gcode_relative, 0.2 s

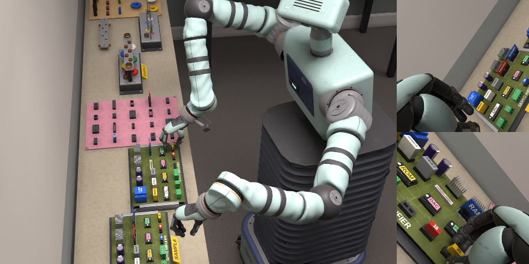R 520 -82 841, 5 -2 -100, 99 -14 5, 15, tips 12 26 105, 20 53 105, 5 53 105. L 618 417 1024, 0 0 -100, -90 44 0, 10, tips 13 -28 105, 18 -51 105, 4 -51 106. Base. Camera 868 1273 2160, -23 -71 -67, -95 31 0

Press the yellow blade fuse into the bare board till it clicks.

T1 G91 G1 X0.1 Y-0.9 Z13.7 A0.0 B0.0 C0.0 S15.0
T2 G91 G1 X0.0 Y0.0 Z0.0 A0.0 B0.0 C0.0 S10.1
